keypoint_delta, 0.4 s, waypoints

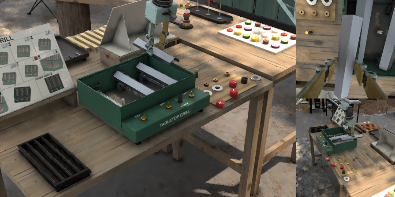R 23 836 1868, -12 98 18, -80 1 -60, 55. Base. Camera 1043, -1 51 86, 100 2 0

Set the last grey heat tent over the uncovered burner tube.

R417493379489502492507501499 B500500500
